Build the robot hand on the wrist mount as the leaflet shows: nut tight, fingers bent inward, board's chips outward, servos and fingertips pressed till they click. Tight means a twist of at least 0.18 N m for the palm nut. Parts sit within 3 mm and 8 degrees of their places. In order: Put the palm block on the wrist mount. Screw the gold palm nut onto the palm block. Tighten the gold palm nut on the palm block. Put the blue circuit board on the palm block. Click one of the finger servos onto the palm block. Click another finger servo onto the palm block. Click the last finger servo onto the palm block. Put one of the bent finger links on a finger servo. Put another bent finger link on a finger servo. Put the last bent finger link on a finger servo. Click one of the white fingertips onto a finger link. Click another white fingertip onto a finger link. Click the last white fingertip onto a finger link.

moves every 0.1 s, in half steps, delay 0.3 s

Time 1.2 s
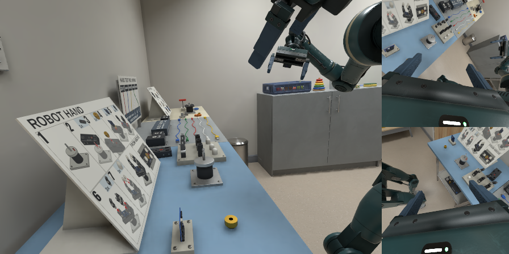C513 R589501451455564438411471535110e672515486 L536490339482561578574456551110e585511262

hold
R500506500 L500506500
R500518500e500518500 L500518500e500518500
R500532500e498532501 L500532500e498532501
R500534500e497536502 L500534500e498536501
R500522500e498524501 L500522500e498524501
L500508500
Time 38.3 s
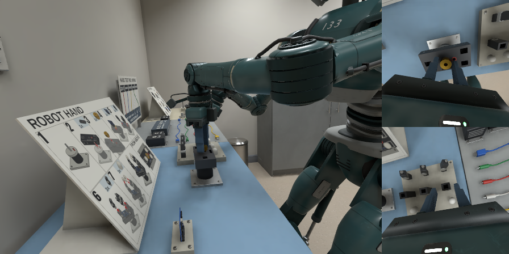C513 R504554468447585497496500600042e582540516 L505552396500600500519500598032e542503331

L498500501500388500500
L500500500499388498500
L500500500499388498500
L500502500500398500500
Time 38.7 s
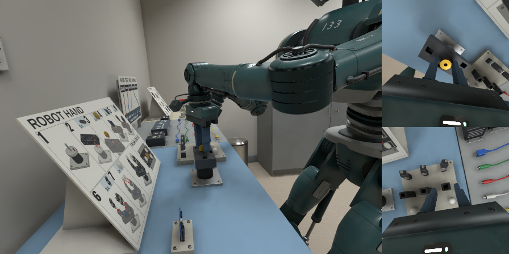C513 R504553467447585497496500600042e582540516 L505552396500600500440500580032e543506331

L500502500500416500500
L500500500500444500500
L500500500500474500500
L500500500
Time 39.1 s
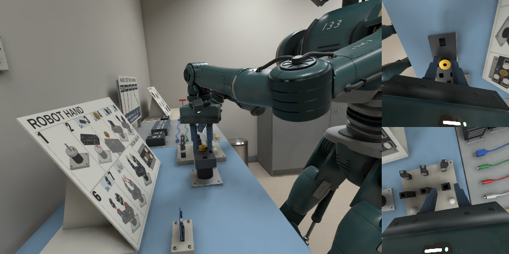C513 R504553468447585497496500600042e582540516 L505553396500600500402500522032e543508332

hold
L500500500500502500467
hold
hold
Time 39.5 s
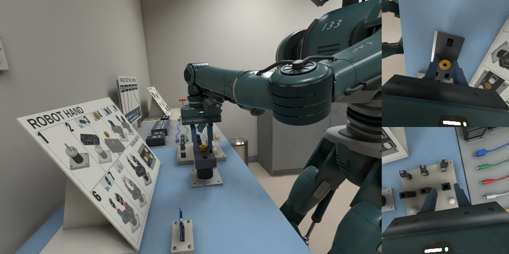C513 R504553467447585497496500600042e582540516 L505553396500600500400500496032e543509333

hold
L500500500500514500500
L500500500500540500500
L500500500500570500500
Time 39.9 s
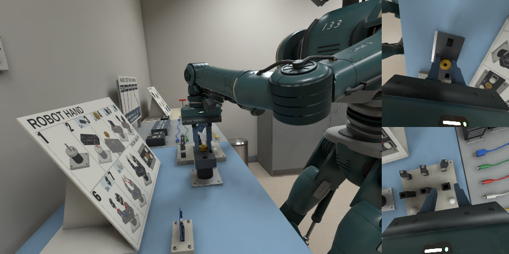C513 R504553467447585497496500600042e582540516 L505553396500600500400500497024e543509333

L500500500500594500500
L500500500500608500500
L500500500500612500500
L500500500500612500500
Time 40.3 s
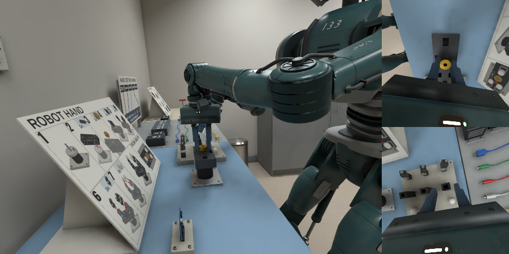C513 R504553467447585497496500600042e582540516 L505553396500600500403500525024e543508332

L500500500500612500500
L500500500501612502500
L500500500500612500500
L500500500500612500500
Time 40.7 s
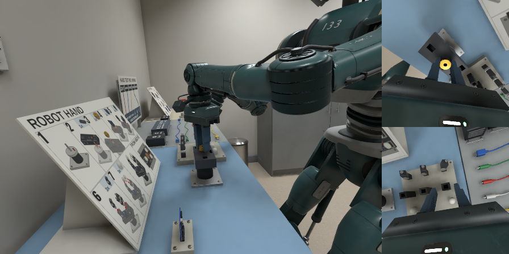C513 R504553468447585497496500600042e582540516 L505553397500600500461500592024e542504331

L500500500500612500500
L500500500500612500500
L499500498500612500500
L499500498500612500500
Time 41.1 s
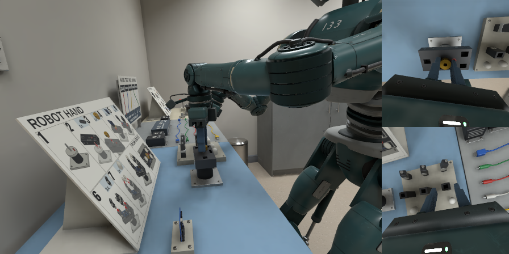C513 R504553468447585497496500600042e582540516 L505553397500600500533500595024e542502331

L499500498500610500500
L499500498500610500500
L499500498500612500500
L499500498500612500500
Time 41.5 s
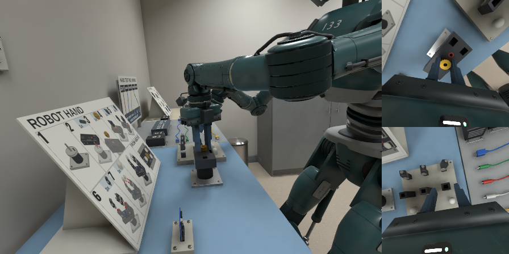C513 R504553468447585497496500600042e582540516 L505553397500600500596500530024e541499331

L499500498500612500500
L499500498500612500500
L499500498500612500500
L499500498500612500500
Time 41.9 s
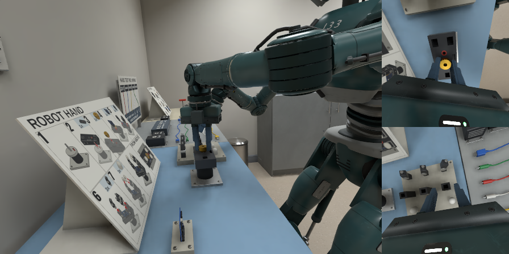C513 R504553468447585497496500600042e582540516 L505553397500600500591500459024e541497331

L499500498500612500500
L499500498500612500500
L499500498500612500500
L499500498500602500500
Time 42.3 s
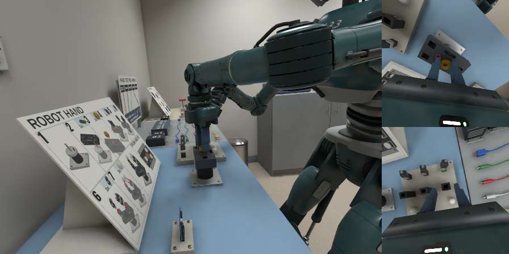C513 R504553468447585497496500600042e582540516 L505553397500600500520500402024e541495330

L499500498500584500500
L499500498500556500500
L500500500500526500500
hold
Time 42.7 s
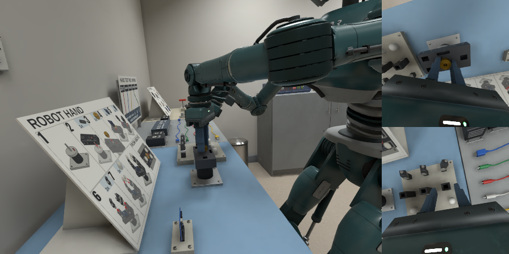C513 R504553468447585497496500600042e582540516 L505553396500600500452500412024e541494330

hold
L500500500500500500510
L500500500500500500508
hold
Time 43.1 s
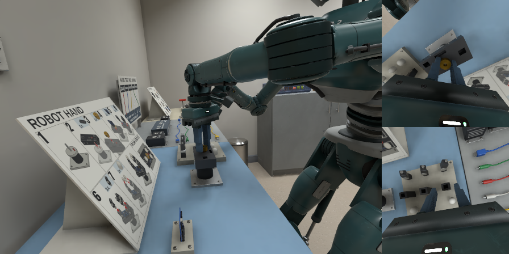C513 R504553468447585497496500600042e582540516 L505553396500600500431500427024e541494330

hold
L500500500500494500500
L500500500500472500500
L500500500500444500500
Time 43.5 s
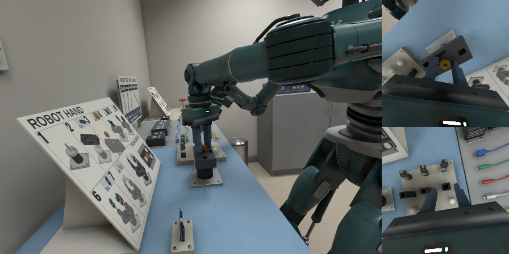C513 R504553467447585497496500600042e582540516 L505553396500600500431500427032e541494330

L500500500500416500500
L500500500500398500500
L500500500500390500500
L500500500500388500500
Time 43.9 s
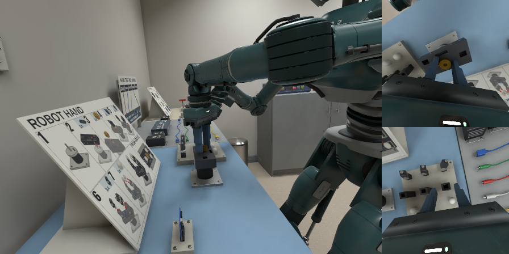C513 R504553467447585497496500600042e582540516 L505553396500600500455500411032e541494330

L500500500500388500500
L498500501500390500500
L498500501500390500500
L500500500500388500500
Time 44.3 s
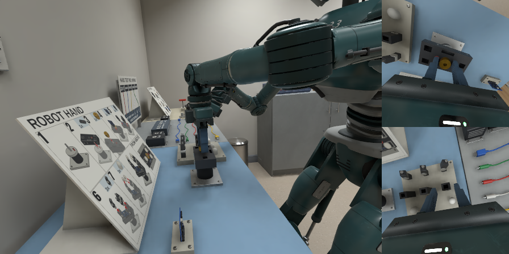C513 R504553467447585497496500600042e582540516 L505553396500600499535499406032e541496330

L502500499500388500500
L500500500501388502500
L500500500501388502500
L500500500500388500500
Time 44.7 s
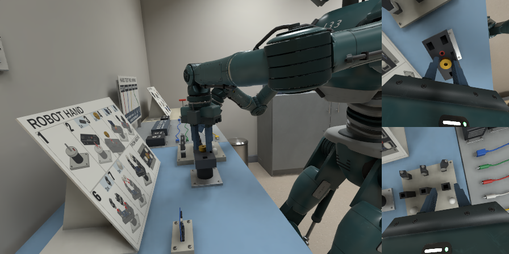C513 R504553467447585497496500600042e582540516 L505553396500600499593499462032e541497331

L500500500500388500500
L500500500500388500500
L500500500500388500500
L500500500500388500500
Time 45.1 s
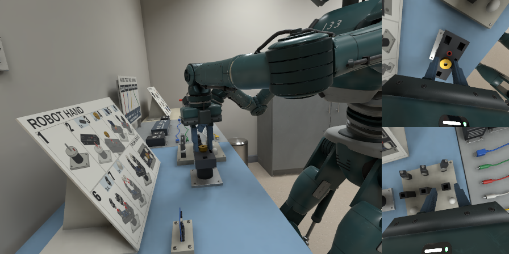C513 R504553467447585497496500600042e582540516 L505553396500600500590500543032e541499330

L500500500500390500500e504520502
L500500500500390500500
L500502500500388500500
L500500500500388500500
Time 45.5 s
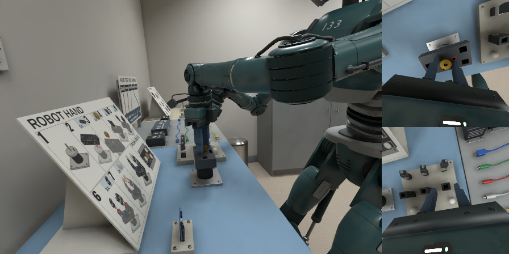C513 R504553467447585497496500600042e582540516 L505553396500600500529500596032e542502331

L500500500500388500500
L501500502500388500500
L500500500500388500500
L500500500500392500500
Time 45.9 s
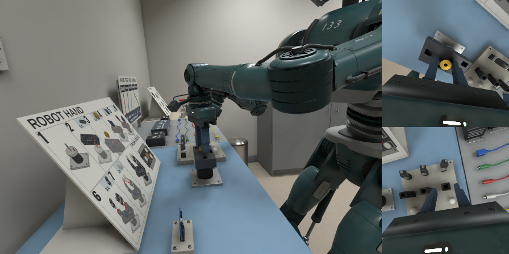C513 R504553467447585497496500600042e582540516 L505553396500600500449500586032e542505331

L500500500502406499500
L500500500500428500500
L500500500500460500500
L500502500500486500500
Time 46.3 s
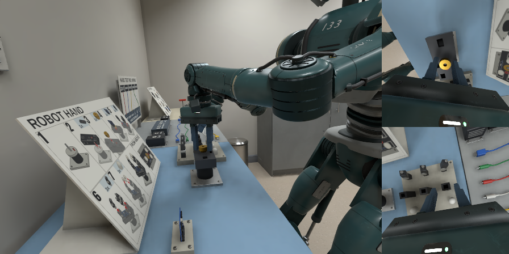C513 R504553467447585497496500600042e582540516 L505553396500600500405500531032e543508332

hold
L500500500500500500467
hold
hold
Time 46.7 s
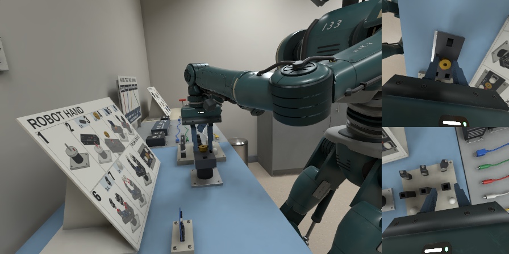C513 R504553467447585497496500600042e582540516 L505553396500600500400500496032e543509333

hold
L500500500500506500500
L500500500500528500500
L500500500500556500500
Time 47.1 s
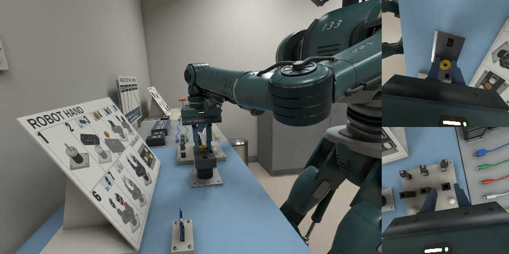C513 R504553467447585497496500600042e582540516 L505553396500600500400500496025e543509333

L500500500500584500500
L500500500500602500500
L500500500500610500500
L500500500500612500500
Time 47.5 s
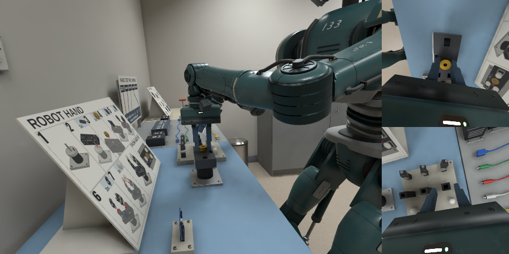C513 R504553467447585497496500600042e582540516 L505553396500600500402500518024e543508332

L500500500500612500500
L500500500500612500500
L500500500500610500500
L500500500500612500500
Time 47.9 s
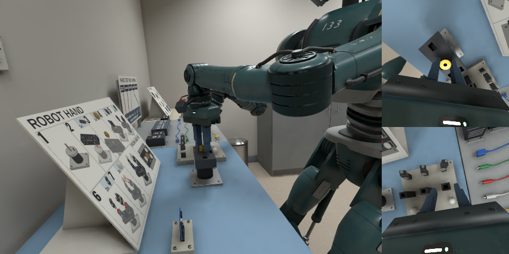C513 R504553468447585497496500600042e582540516 L505553397500600500452500588024e542504331

L500500500500612500500
L500500500501612502500
L499500498501612502500
L499500498500612500500
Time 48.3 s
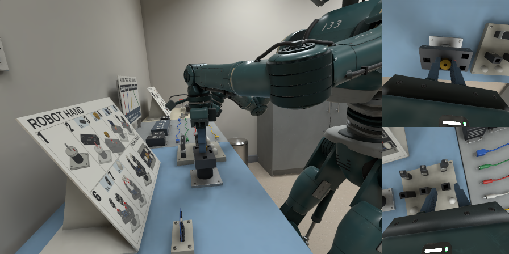C513 R504553468447585497496500600042e582540516 L505553397500600500523500597024e542502331

L499500498500612500500
L499500498500612500500
L499500498500612500500
L499500498500610500500
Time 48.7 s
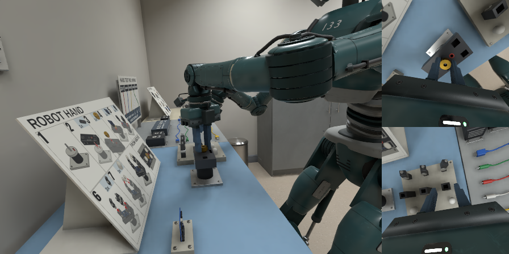C513 R504553468447585497496500600042e582540516 L505553397500600500587500549024e541500331

L499500498500610500500
L499500498500612500500
L499500498500612500500
L499500498500612500500
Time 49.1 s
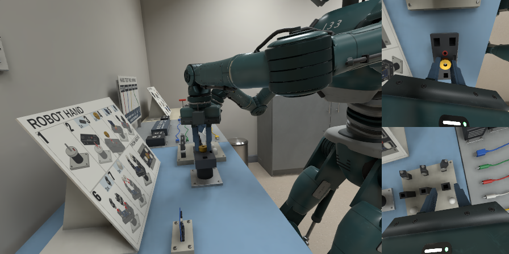C513 R504553468447585497496500600042e582540516 L505553397500600500595500468024e541498331

L499500498500612500500
L499500498500612500500
L499500498501612502500
L499500498501608502500
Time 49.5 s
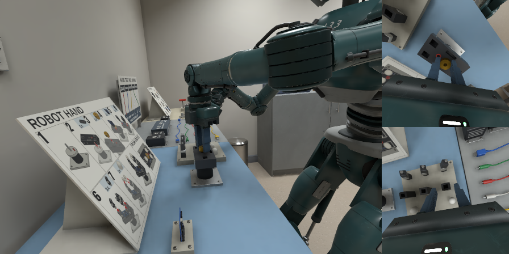C513 R504553468447585497496500600042e582540516 L506553397500600500531500405024e541496330

L499500498500594500500
L497500500500572500500
L498500501500540500500
L500500500500514500500
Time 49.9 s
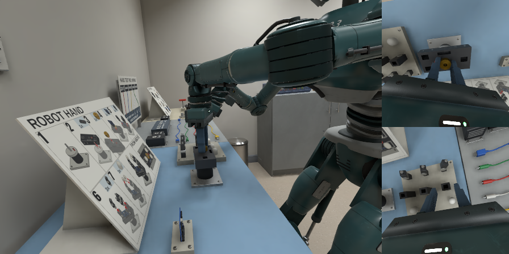C513 R504553468447585497496500600042e582540516 L505553396500600500452500412024e541494330

hold
hold
L500500500500500500510
L498500501500500500508
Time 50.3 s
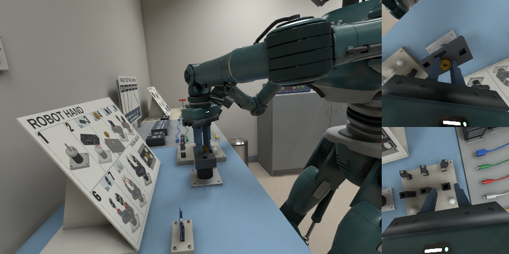C513 R504553467447585497496500600042e582540516 L505553396500600500432500427024e541494330

hold
L500500500
L502500499500484500500
L500500500500458500500
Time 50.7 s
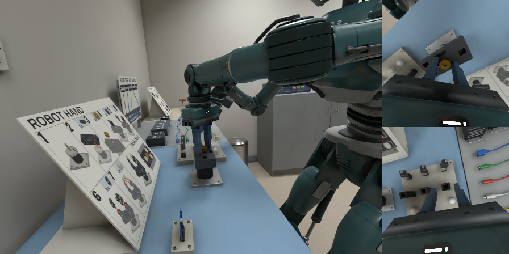C513 R504553467447585497496500600042e582540516 L505553396500600500432500427033e541494330

L500500500500430500500
L500500500500406500500
L500500500500394500500
L500500500500390500500
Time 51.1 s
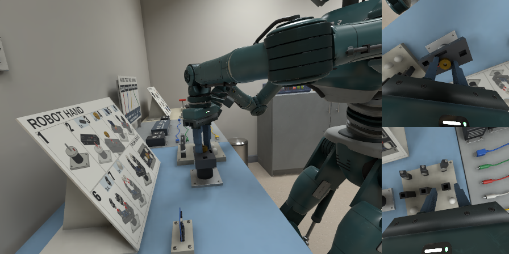C513 R504553467447585497496500600042e582540516 L505553396500600500448500414032e541494330

L500500500500388500500
L500500500500388500500
L500500500500388500500
L500500500500388500500
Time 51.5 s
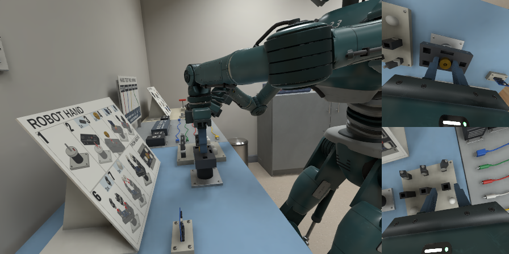C513 R504553467447585497496500600042e582540516 L505553396500600500514500401032e541495330

L500500500500388500500
L500500500500388500500
L500500500500388500500
L500500500500388500500
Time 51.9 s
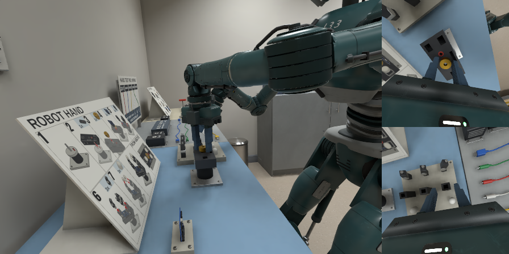C513 R504553467447585497496500600042e582540516 L505553396500600499588500453032e541497330

L500500500500388500500
L500500500500388500500
L500500500500390500500
L500500500500390500500
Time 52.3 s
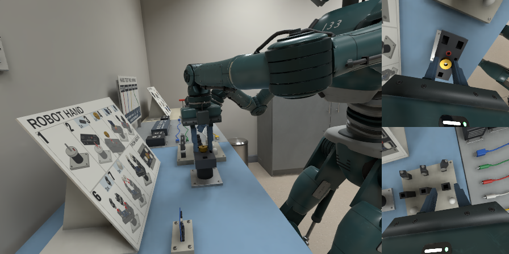C513 R504553467447585497496500600042e582540516 L505553396500600500594500534032e541499331

L500500500500388500500
L500500500500388500500
L500500500500388500500
L500500500500388500500
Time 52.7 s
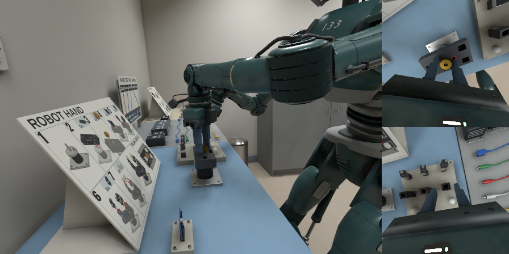C513 R504553467447585497496500600042e582540516 L505553396500600500548500587032e542501331

L500500500500388500500
L500500500499388498500e505522506
L500500500499388498500
L501502502500390500500
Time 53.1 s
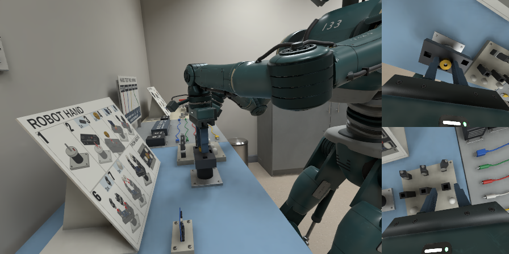C513 R504553467447585497496500600042e582540516 L505553396500600500468500595032e542503331

L500500500500400500500
L500500500500416500500
L500500500500442500500
L500500500500474500500
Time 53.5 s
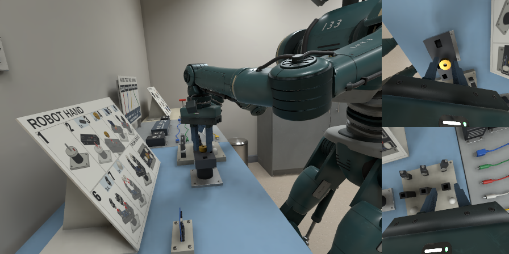C513 R504553467447585497496500600042e582540516 L505553397500600500405500531032e543508332

L500500500
hold
L500500500500500500467
hold
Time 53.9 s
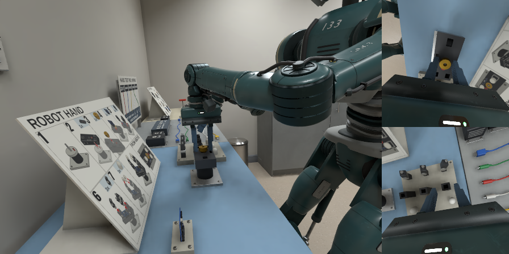C513 R504553467447585497496500600042e582540516 L505553396500600500400500497032e543509333

hold
hold
L499500498500514500500
L500500500500540500500
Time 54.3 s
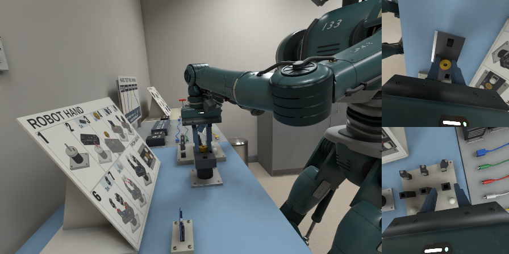C513 R504553467447585497496500600042e582540516 L505553396500600500400500497025e543509333

L500500500500566500500
L500500500500588500500
L500500500500598500500
L500500500500602500500
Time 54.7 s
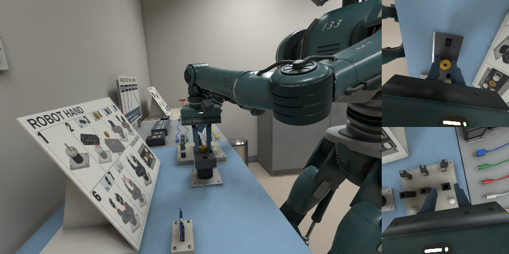C513 R504553468447585497496500600042e582540516 L505553396500600500401500517024e543508332

L500500500500604500500
L500500500500604500500
L500500500500604500500
L500500500501604502500
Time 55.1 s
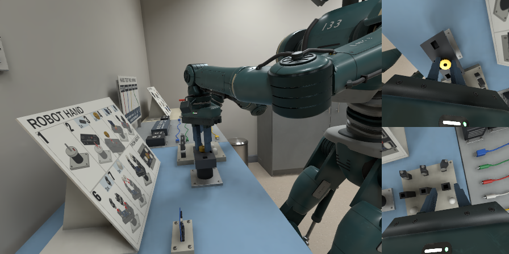C513 R504553468447585497496500600042e582540516 L505553397500600500430500572024e543506332

L500500500501604502500
L500500500500604500500
L500500500500604500500
L499500498500604500500
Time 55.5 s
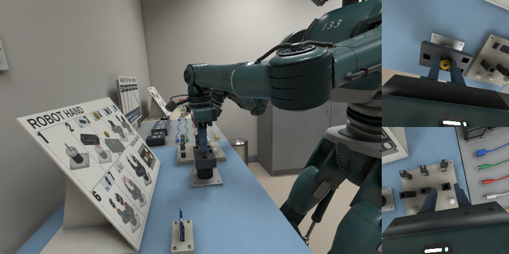C513 R504553468447585497496500600042e582540516 L505553397500600500510500600024e542502331

L499500498500604500500
L499500498500602500500
L499500498500602500500
L499500498500604500500
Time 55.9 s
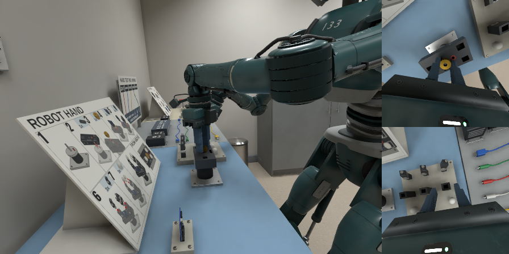C513 R504553468447585497496500600042e582540516 L505553397500600500570500571024e542500331

L499500498500604500500
L499502498500604500500
L499502498500604500500
L499502498500606500500
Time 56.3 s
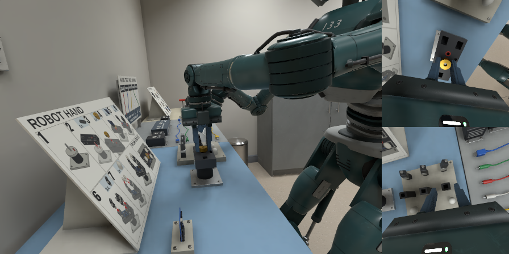C513 R504553468447585497496500600042e582540516 L505553397500600500600500493024e541498331

L500500500500598500500
L500500500500580500500
L501500502500556500500
L500500500500526500500
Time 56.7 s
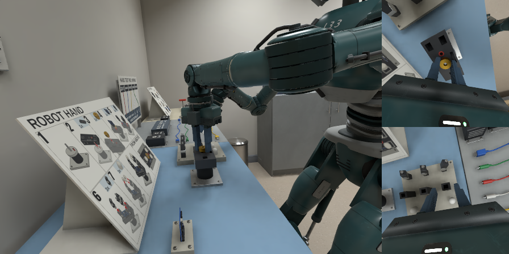C513 R504553467447585497496500600042e582540516 L505553396500600500567500426025e541496330

hold
hold
L500500500500502500511
hold
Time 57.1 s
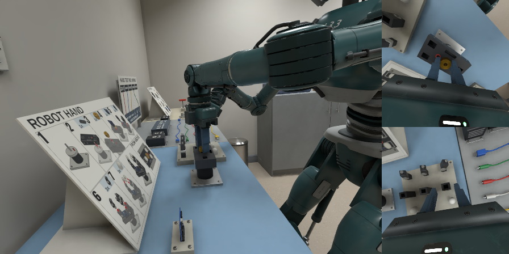C513 R504553467447585497496500600042e582540516 L505553396500600500541500409025e541496330

hold
hold
L500498500
L500488500
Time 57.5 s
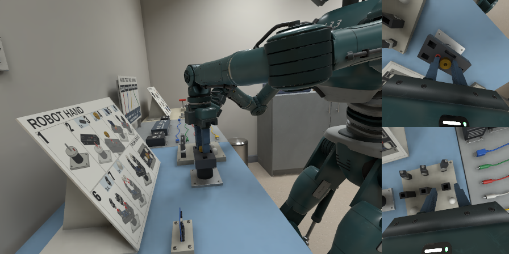C513 R504553467447585497496500600042e582540516 L505553396500600500540500408034e541496330

L500476497502496499500
L499464486502488496500
L496460471504478492492
L492468451506470488500
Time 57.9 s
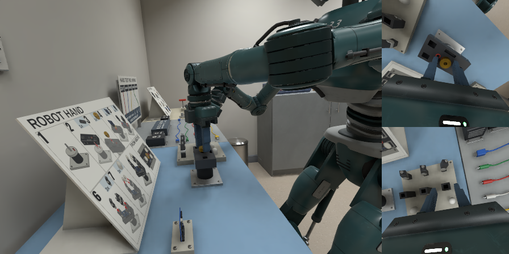C513 R504553467447585497496500600042e582540516 L505552396500600500540500408036e541495330

L489480434508464487500
L486492426509464489500
L486500426509464489500
L486506426511464487500
